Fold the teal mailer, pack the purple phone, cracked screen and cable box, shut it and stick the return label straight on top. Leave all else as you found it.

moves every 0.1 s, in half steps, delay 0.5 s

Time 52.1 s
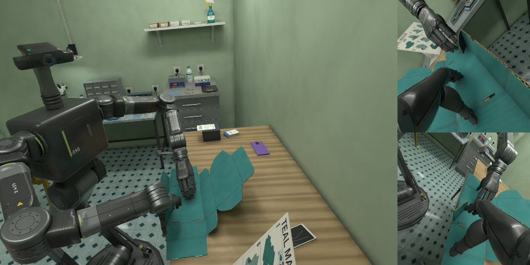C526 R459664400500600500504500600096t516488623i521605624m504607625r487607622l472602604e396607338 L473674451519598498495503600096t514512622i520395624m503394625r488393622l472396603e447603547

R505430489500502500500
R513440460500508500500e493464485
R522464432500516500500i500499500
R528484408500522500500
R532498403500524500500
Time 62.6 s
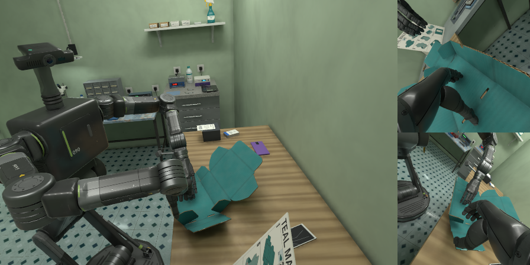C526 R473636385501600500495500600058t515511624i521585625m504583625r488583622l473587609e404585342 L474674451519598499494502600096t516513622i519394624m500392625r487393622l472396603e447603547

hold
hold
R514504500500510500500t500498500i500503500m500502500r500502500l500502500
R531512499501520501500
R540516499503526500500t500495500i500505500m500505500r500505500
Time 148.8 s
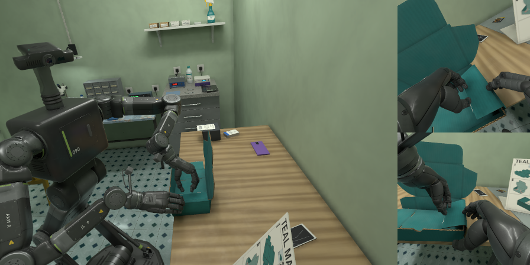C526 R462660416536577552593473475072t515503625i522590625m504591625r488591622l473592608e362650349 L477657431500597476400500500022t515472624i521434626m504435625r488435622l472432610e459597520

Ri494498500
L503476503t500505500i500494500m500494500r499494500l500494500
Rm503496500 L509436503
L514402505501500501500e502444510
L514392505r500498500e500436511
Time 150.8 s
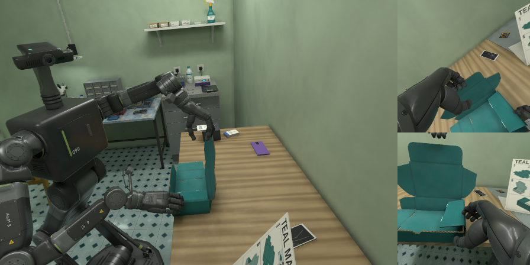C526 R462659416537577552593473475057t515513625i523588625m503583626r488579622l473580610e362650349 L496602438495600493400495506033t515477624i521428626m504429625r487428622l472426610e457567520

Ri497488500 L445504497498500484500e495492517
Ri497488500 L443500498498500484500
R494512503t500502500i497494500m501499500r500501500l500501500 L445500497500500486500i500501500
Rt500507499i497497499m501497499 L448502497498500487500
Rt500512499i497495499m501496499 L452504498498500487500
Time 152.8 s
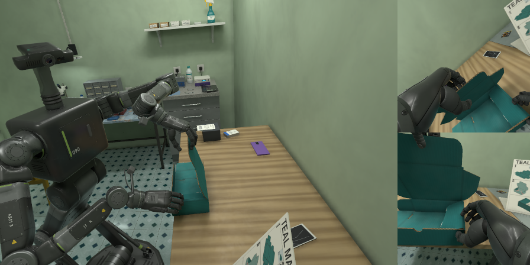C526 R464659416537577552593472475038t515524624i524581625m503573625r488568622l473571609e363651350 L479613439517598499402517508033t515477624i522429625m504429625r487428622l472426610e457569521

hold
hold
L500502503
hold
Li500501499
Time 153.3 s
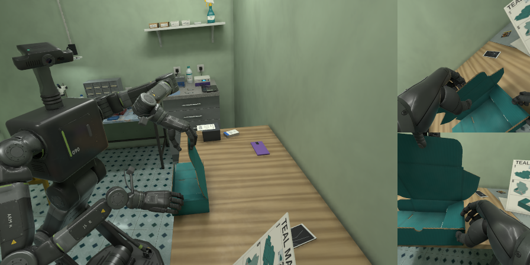C526 R463660416538577552593471475039t515524624i525581626m503574625r488568622l473571609e363651351 L479613439517598499402518508033t515477624i521429626m504429625r487428622l472426610e457569521

L503500503
hold
Li500501500
L516494504500500506500
L541482509502500513500e496492510
L561470512500498517500e495486511
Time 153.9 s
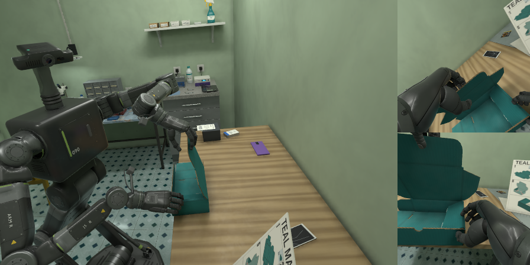C526 R463660417538577552593471475039t515524624i525581626m503574625r488568622l473571609e363651351 L479613439518598499402518508033t515477624i521429625m504429625r487428622l472426610e457570521

L564456512500498517500
L544452506500498514500t500496500i500504500m500505500r500506500l500505500
L511454497497498509500
L471470486493496504500t500496500i500504500
L436492477489494503500i500500501m499500500l501502500
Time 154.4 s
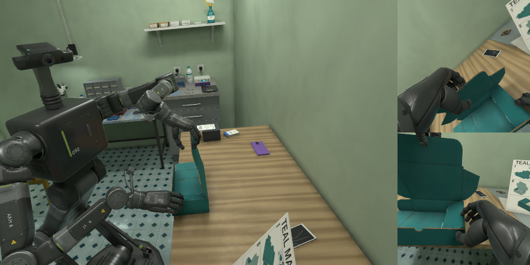C526 R463660417538577552593471475038t515524624i525581626m503574625r488568622l473571609e363651351 L483611440512599499401512508033t515477624i521429625m504429625r487428622l472426610e457569522

L423518476487494502500t501494499i500502500m500501500
L432538478487494502500t500501500i500499500m500500501e506514491
L453556485487494502500t500497499i500503499m500502499e506520491
L470572488490494502500t500501501i500501500m500501500
L489584492492496503500t500497500i500502500
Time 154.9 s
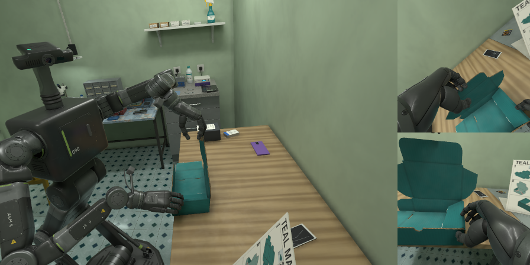C526 R463660417538577552593471475038t515524624i525581626m503574625r488568622l473571609e363651351 L486601439503600497400503505024t515473624i521434625m504434625r487434622l472431610e456565521

L500592494492496503500t501494499i500503500m500501500
L508600497493496502500t500501500i500499500m500499500
L513604498493496502500m500499500e506556503
L514604500493496502500m500499500e503554503
L514604500492496500500e501558504
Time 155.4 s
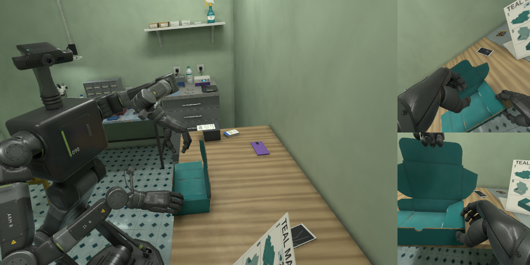C526 R463660417538577552593471475038t515524624i525581626m503574625r488568622l473571609e363651351 L472614434503599487400503500021t515471624i521435625m504435625r487434622l473432610e458569519

L513604501492496500500e499564501
L513606501492496500500e497562500
L511582500494496500500
L506542500
hold
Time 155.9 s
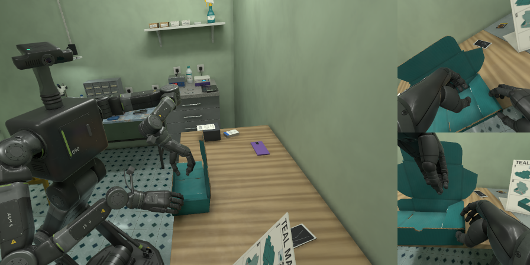C526 R463660417538577552593472475038t515524624i525581626m503574625r488568622l473571609e363651351 L474640432501598481400501496022t515471624i521434625m504434625r487434622l473432610e459583519

hold
hold
hold
hold
hold
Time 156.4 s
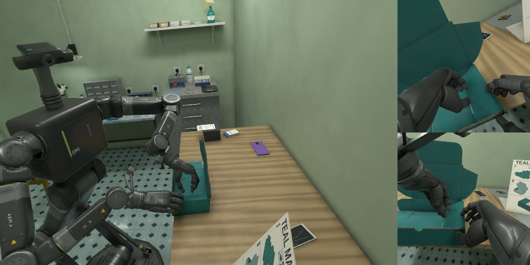C526 R463660417538577552593471475038t515524624i525581626m503574625r488568622l473571609e363651351 L477659432502597476400500494022t515471624i521434625m504434625r487434622l473432610e459596519

L503498500
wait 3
L501510496499500501500
L501522490497502500500
L501528490492502500500
L501528490484500499500
L501528490482498499500
L501526487484500499500
R497518506 L503520486484500499500i500501500
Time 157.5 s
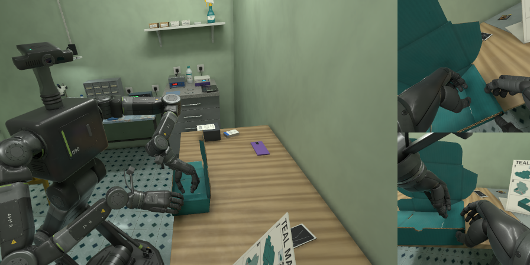C526 R463660417538577552593471475038t515524624i525581626m503574625r488568622l473571609e363651351 L477660431501597476400500494022t515471624i521434625m504434625r487434622l473432610e459596519

R497514506 L503514486486500500500
R497512506 L503508486489500500500e499508499
R497508506 L501502484i500500501
L501498484496500499500
Rt500502500 L500498486i501499501
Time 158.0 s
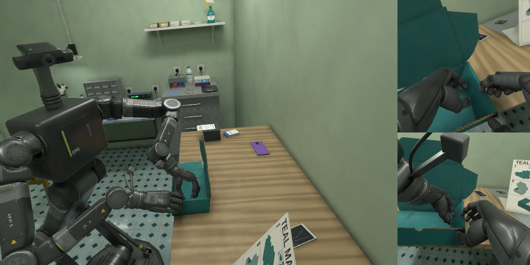C526 R463660417538577552593472475038t515524624i525581626m503574625r488568622l473571609e363651351 L477666427502594465400500494022t515471624i521434625m504434625r487434622l473432610e458603519

Ri497493499m501494499l500499500 L501498487
Rr500499500 L500498489
Rt500503499 L500498492
Rt500504499i497492499m501495499 Li500499499
R496510504t500506499m501494499
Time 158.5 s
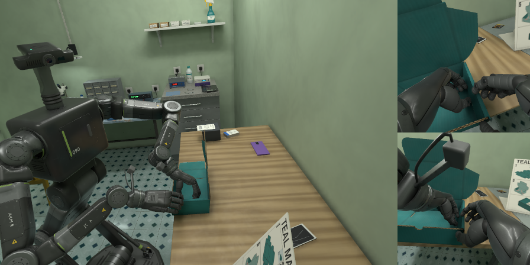C526 R464659417536578552593473475037t516524624i524580626m503572625r488568622l473571609e363651351 L477668423503591458400500494021t515471624i521435626m504434625r487434622l473432610e457606519

Rt500507499i497491499
hold
Rl500499500
Rm501494499
R497508503t500507499i497490499 L499498499
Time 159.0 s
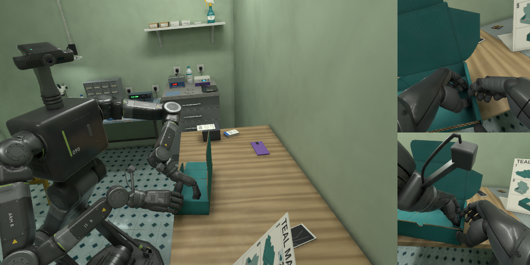C526 R464659417536578552593473475037t516524624i524580626m503571625r488567622l473570609e364651351 L477668421503591458400500494022t515471624i521435625m504434625r487434622l473432610e458606517

L496498499500496500500
R497506503 L494498497500494500500t502501501
L493498496500494500500
L491498494500494500500
L491498494500494500500t504502500i500501500
L493498496
L494498497t504503501
Lt505504501
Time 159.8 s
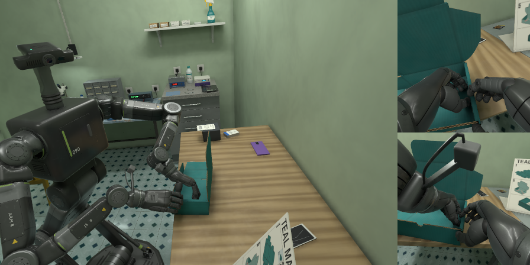C526 R463659417536578552593474475036t516524624i523579626m503570625r488567622l473569609e364651351 L477667421504591458400500491022t513471624i521434625m504434625r487434622l473432610e458607516

hold
Lt505505501
Lt506506501
hold
R497508503
R497512503 L496500496t506506501
R497514503t500509498m501494499r500499500l500499500 L496504496t507507501
R497518503 L496508496499500501500t507507502
R497520503 L496510496
hold
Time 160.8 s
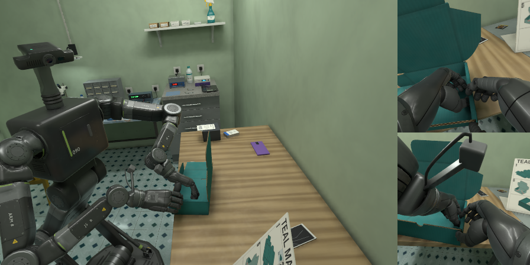C526 R463659417536578552593474475036t516524624i523579626m503570625r488567622l473569609e364651351 L476667421505591459401500488020t514470624i521435625m504434625r487434622l473432610e458607514

Lt507507501
R500520503 L497504494t507507501
hold
Lt507508502
hold
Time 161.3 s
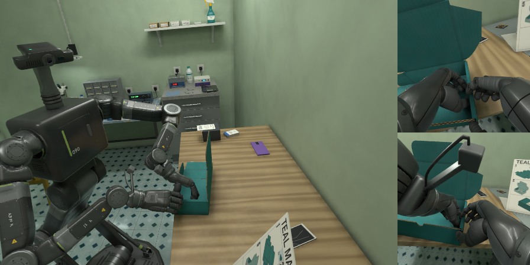C526 R463659417537577552593472475036t516524624i523579626m503570625r488566622l473568609e363651351 L476668421505591458401500488021t514471624i521435625m504434625r487434622l473432610e457608514

hold
R500516503 L499502499t508508501
R499512501 L500500506
R499508501t500504499i498493499m501498499r500503500l499503500 L502498510t507508501
R497502500t499496500i498497500m501504500r500509500l499509500 L502496510e500494508
R499498499t499491501i498500500m501509500r500512500l500512500 L502496507t503504501e501492504
R497494497t499490501m501510500r500510500l500510500 Lt502501500
Ri498500499m501509500 Lt501499500
R499496499t500497500i497499500m501506500 Lt496496499
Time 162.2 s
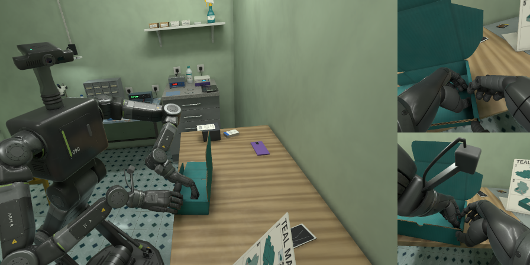C526 R463659417536577552593473475035t516524624i523579626m503570625r488566622l473568609e363651351 L476669422505591458401500488024t518474625i521435625m504434625r487434622l473432610e457608515

L499498501t494494499
Ri498499500
hold
Ri498498499m501501501
Rm501500501
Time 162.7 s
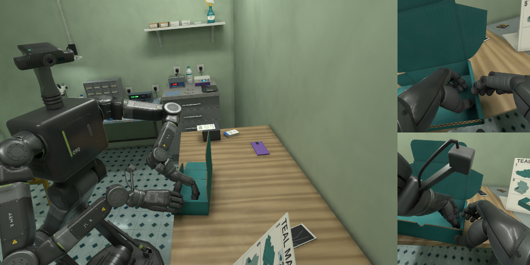C526 R463659417535578552594475475051t515514625i522580625m504580625r488579622l472581609e364650350 L477668423505591458401500488028t521478625i521435625m504434625r487434622l473432610e458607516

hold
hold
Rm501500501 L496498501
hold
Rm501499501
Rm501499500
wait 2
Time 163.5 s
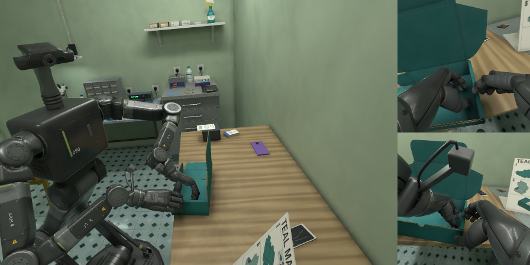C526 R463659417535578552594475475051t515514625i521580625m504581625r488580622l472581609e364650350 L477668423505591458401500488022t515472624i521435625m504434625r487434622l473432610e457607516

R493478487t500494500i500505501m500505500r500506500l500506500 L502464513t500506500i500493500m500494500r500494500l500494500
R487460473497496500500t500490500i500511501m500511500r500510500l501507500 L505430527t500508500i500491500m500491500r500491500l500492500
R485456466489488503500i501510500m500509499 L501420542506502500500e502446541
R485468469480480506500l501502499 L492434551513504501500t500504500e501444540
R488476472475474506500m499500500l500503499 L483456558523508505500m500499500
R488482475473474508500 L476472565531512508500
R488484475473474508500l499502500 L470480571536514509500
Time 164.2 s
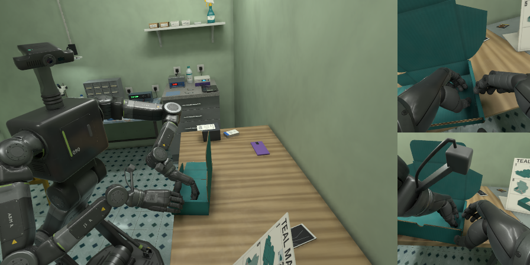C526 R463658416535578552594475475053t515513625i520580625m505581626r488581622l472583610e364650349 L476666424505591458401500488025t515473625i521434625m504433625r487433622l473430610e458606518

R488484475475472506500e516442466 L467484574537514508500
R488486475473472505500e515444470 L467490571537514508500
R488484475473474505500 L467498568534512508500
R488486475473474508500 L466520564523508505500
R490486476473474508500 L464542557
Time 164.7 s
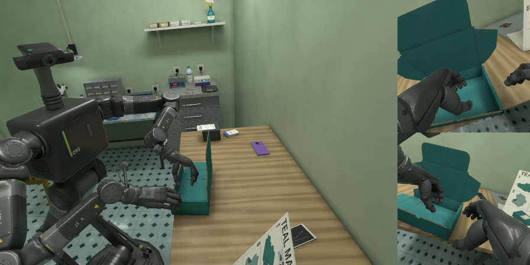C526 R459651408523587543597477495071t515504625i521590625m504590625r488589622l473592608e367637337 L474652437501596471400499493039t515480625i521426625m504425625r487425622l473424610e457594527

R491486478475474506500 L467558543e488524524
R491486480475474506500 L471558527
R494488483475474506500 L473542510500496500500
R498488484475472506500 L470526499500494500500
R503490489480470506500 L469510492500492500500
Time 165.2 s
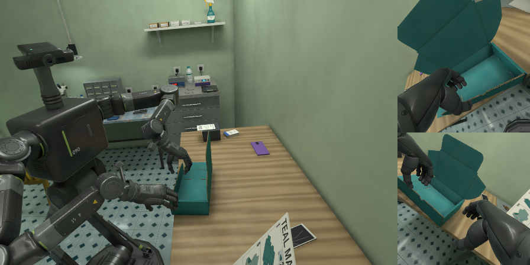C526 R456648400510596525596484522071t515504625i521590625m504589626r488589622l473590609e371624331 L466652456493600499400493502040t515481625i521426625m504425625r487425622l473424610e455588534

R504492490487466504500 L466504492500490500500
R508492491493464504500 L466498492500490500500
R511494494496462504500 L466498492500490500500
R514494500496462504500 L466498492500490500500
R516496501494462503500 L467496493500490500500t500503500i500497500m500498500r500498500l500497500
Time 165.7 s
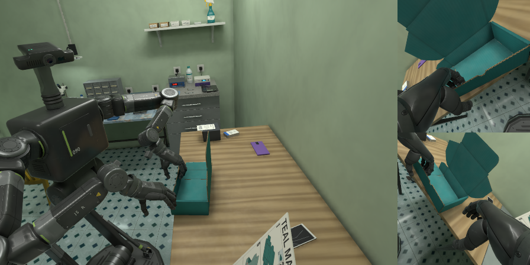C526 R454645394501600504588497547071t515504625i521590625m504589626r488589622l473590609e376616329 L459664462493600500400493500040t515481625i521426625m504425625r487425622l473424610e454594537

R517494503494464503500 L484486496t500508500i500491500m500492500r500492500l500491500
R517496503494464503500 L503472500501496501500t500514500i500487500m500487500r500487500l500486499
R517496503496462504500 L510452501t500512500i500488500m500488500r500488500e503464503
R516496501496464504500 L504436501500500500500
R510496501499478501500 L500426500l500498500
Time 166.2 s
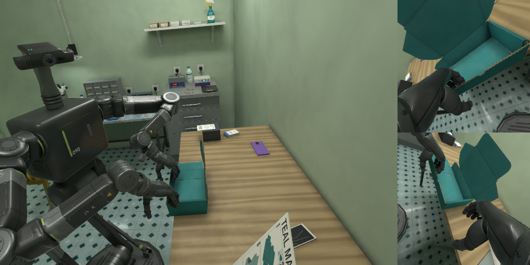C526 R457644392497600496569505572071t515504625i521590625m504589626r488589622l473590609e382613331 L451664460493600499401493492040t515481625i521426625m504425625r487425622l473424610e456598530

R501496501 L497428500
L497452500
hold
hold
hold
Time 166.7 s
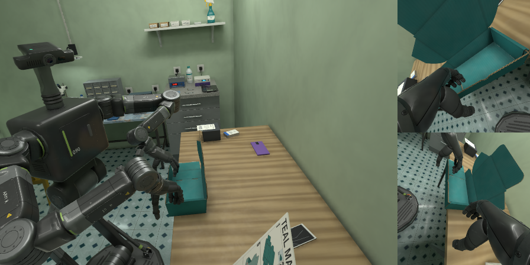C526 R461643392496600491543510590071t515504625i521590625m504589626r488589622l473590609e391611336 L450656459493600499401493488068t515494625i521411625m504411625r487411622l473409609e457593529

B498500505
B494502518
B489504536
B484505551
B482506558
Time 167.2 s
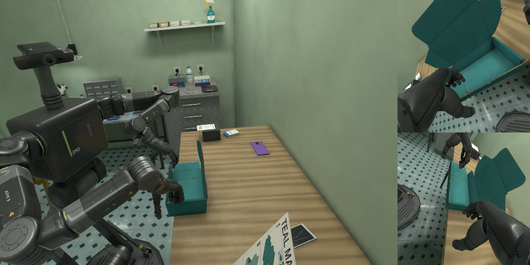C526 R462643392496600491540510591071t515504625i521590625m504589626r488589622l473590609e392611337 L450646459493600499401493489070t515495625i521411625m504411625r487410622l473410609e457588530

B482506557
B484505549
B489503533
B495501516
R503500494500500500500
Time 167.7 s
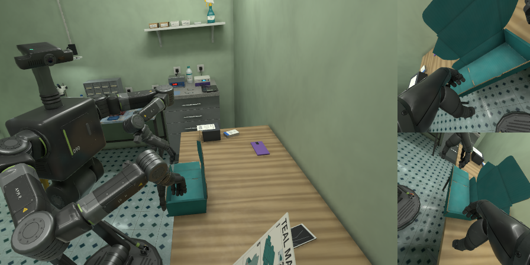C526 R464643405497600491530510595071t515504625i521590625m504589626r488589622l473590609e399611343 L445647471493600499403493479070t515495625i521411625m504411625r487410622l473410609e445588542

hold
hold
hold
hold
R496498501
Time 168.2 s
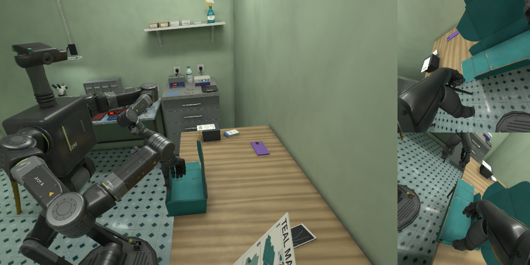C526 R463643427499599490516510598071t515504625i521590625m504589626r488589622l473590609e410611355 L434646489494600497407493464070t515495625i521411625m504411625r487410622l473410609e424588558

hold
hold
hold
hold
R508514491497486500500 L518486493503506489500t500498500i500503500m500502500r500502500l500501500
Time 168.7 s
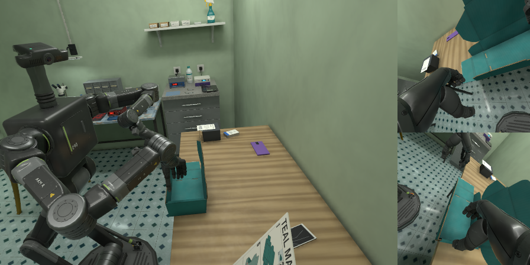C526 R464643426499599490516510598071t515504625i521590625m504589626r488589622l473590609e410611355 L435647488493600497407493464070t515495625i521411625m504411625r487410622l473410609e424588558

R520530483494474500500 L539474485505512474500t500496500i500505500m500505500r500504500l500503500
R524542481492468500500 L552466481508514469500t500499500i500501500m500501500r500504500
R522546485492472500500 L552468481508514469500t500489500i500506500m500503500
R513554490494482500500 L551468482508514469500t500499500i500501500l499496499
R504562496 L551468482507516467500t500492500i500506500m500503500l499497499e507478487
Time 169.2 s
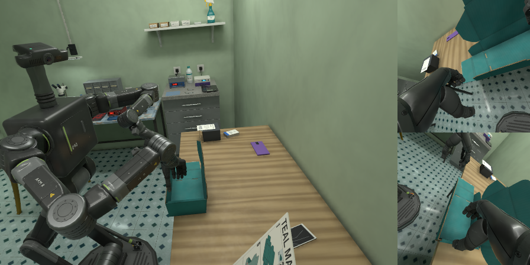C526 R464643426498599490516510598071t515504625i521590625m504589626r488589622l473590609e410611355 L435647488493600497407493464070t515495625i521411625m504411625r487410622l473410609e424588558

R500566497 L551468482505516469500t500503500i500499500m500501500
R499566499 L551468482505514469500l500501500
R497556500 L551468482507514467500l500501500
R497548500e493514504 L552474484508514469500l499496498
R499538501 L549488486507514473500
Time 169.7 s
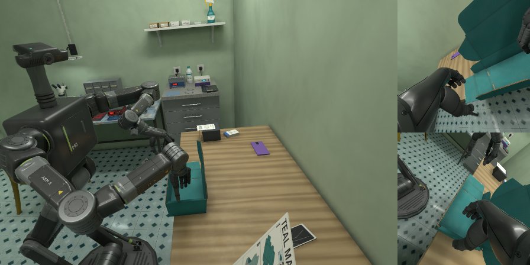C526 R469654422501599484494516599071t515504625i521590625m504589626r488589622l473590609e413613360 L448640484517598503405517475057t515488625i521417625m504415625r487415622l474416611e427585553

R499530501 L545508491504510479500
R497520500m500501500 L541544495501506487500e506524491
R497520497t500501500 L540566499
L541554504
Rm500504501 L543528505
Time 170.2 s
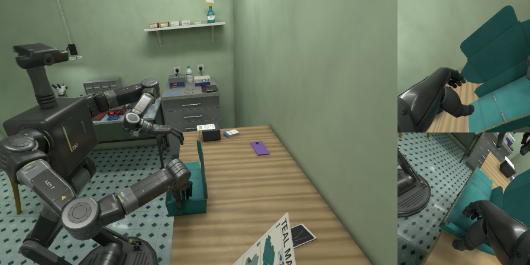C526 R469670422501599484494516599071t515504625i521590625m504589626r488589622l473590609e411620362 L463632479544590504411544490059t515491625i521416625m504416625r487415622l474419611e428581551

Ri500502501 L543506511
Rt500501500 L538500512e496496507
Rm500505501 L526498511e497490506
hold
Rt500501500i500503500m499505500
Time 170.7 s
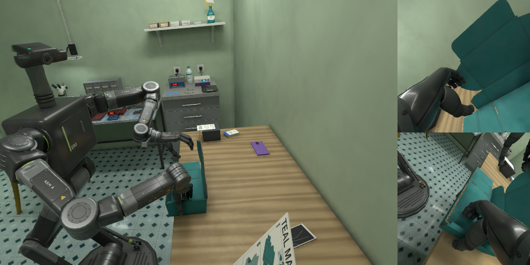C526 R469672422501599487494513599069t515504624i521588625m504587625r488589622l473590609e410621362 L474641478552585504415553495060t515491625i521416625m504416625r487415622l474417611e429586549

Lm500499500
Rm499506500
Ri500504500
hold
L503500500
